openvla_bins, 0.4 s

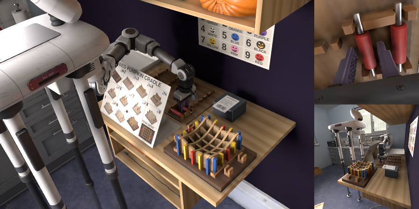R 136 13 1581, 1 72 70, -72 49 -49, 32. Base. Camera 1034, -11 -78 -62

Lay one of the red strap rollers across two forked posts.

128 128 128 128 128 128 0 128 128 128
